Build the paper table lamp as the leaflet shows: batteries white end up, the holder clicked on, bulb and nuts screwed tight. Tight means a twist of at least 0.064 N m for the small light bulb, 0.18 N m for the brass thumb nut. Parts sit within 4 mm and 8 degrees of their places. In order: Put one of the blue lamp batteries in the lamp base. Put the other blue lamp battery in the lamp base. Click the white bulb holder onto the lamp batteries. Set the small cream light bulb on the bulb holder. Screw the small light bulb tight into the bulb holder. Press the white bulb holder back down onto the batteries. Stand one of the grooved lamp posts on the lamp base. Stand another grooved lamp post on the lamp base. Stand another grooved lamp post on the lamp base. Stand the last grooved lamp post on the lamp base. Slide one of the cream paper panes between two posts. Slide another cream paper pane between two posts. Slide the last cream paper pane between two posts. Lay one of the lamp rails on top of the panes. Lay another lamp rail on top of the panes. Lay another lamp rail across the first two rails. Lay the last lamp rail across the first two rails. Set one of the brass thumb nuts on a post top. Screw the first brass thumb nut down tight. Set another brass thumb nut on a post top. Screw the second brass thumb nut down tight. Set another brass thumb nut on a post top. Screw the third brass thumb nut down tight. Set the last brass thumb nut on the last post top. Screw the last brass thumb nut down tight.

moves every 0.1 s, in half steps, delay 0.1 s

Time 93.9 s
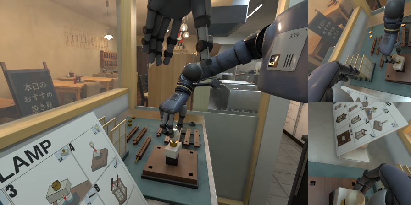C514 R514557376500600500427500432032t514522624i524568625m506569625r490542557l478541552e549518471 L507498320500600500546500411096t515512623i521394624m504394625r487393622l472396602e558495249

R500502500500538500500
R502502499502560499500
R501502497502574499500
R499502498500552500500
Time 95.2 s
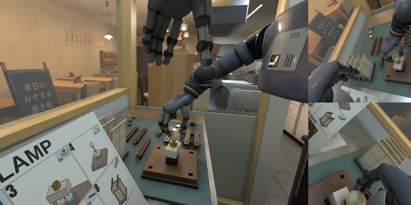C514 R514557376500600500402500478031t515523624i524568625m507569625r490543557l478541551e549527460 L507498320500600500546500411096t515512623i521394624m504394625r487393622l472396602e558495249

R500504500500516500500
R500504500500522500500
R498504501502526499500
R499504503502528499500e494508472
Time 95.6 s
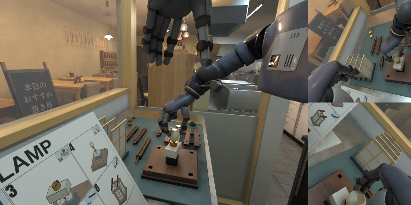C514 R514557376500600499400500491030t514523624i524567625m507570625r490543557l478542551e549528457 L507498320500600500546500411096t515512623i521394624m504394625r487393622l472396602e558495249

R499504503500530500500
R499504503500530500500
R499504503502528499500t507514497r500500499
R499504503502526499500
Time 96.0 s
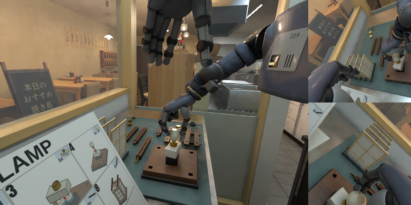C514 R514557376500600499401500512030t513523624i524567625m507570625r490543557l478542551e548530452 L508498320500600500546500411096t515512623i521394624m504394625r487393622l472396602e558495249

R501504502500520500500
R501504502500512500500t509514497i498495499
R500504500502506499500
hold
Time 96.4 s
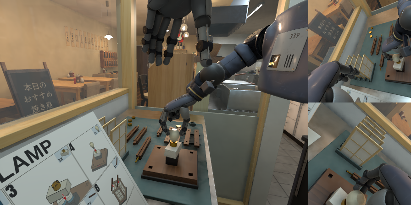C514 R514557376500600499403500523031t513523624i524568625m507570625r490543556l478542551e548532448 L507498320500600500546500411096t515512623i521394624m504394625r487393622l472396602e558495249

R501504502
Rt504510498i499496499m499494498
Rt501503500i500499500m500498500
Rt500499500i500501500m500501500
Rt500498500i500502500m500502500
Rt500497500i500503500m500503500
Rt500496500i500504500m500504500
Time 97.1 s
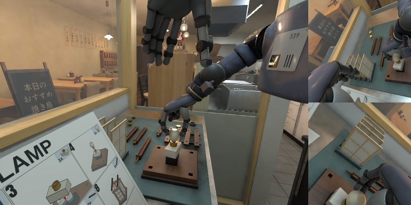C514 R514557376500600500403500524035t516521625i524570625m506572625r490543556l478542551e548532447 L507498320500600500546500411096t515512623i521394624m504394625r487393622l472396602e558495249

Rt499489500i500514500m500511500r500500503l501498503
Rt499487500i500515500m500513500r500499504l500499503
Rr500498507l500499504
Rr500499504l500499502
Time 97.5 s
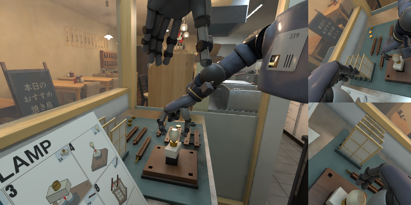C514 R514557376500600500403500524059t515510625i524584625m507584625r490542559l478541554e548532447 L507498320500600500546500411096t515512623i521394624m504394625r487393622l472396602e558495249

Rt500499500r500501503l500500502
Rr500500502l501498503
R500502500r500500502
R500516500l501499503
